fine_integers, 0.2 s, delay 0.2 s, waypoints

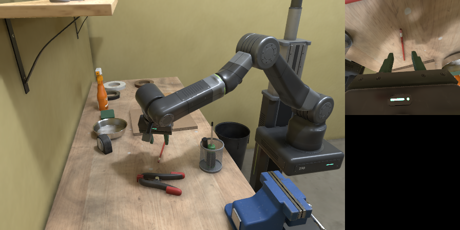R 109 -648 80, -40 14 -91, -32 -95 0, 45. Camera 897 -739 568, -89 16 -44, 18 98 -1
10876,-64830,8024,-29583,4916,6529,4516

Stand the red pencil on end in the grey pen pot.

10861,-64831,2424,-29565,4910,6538,3416
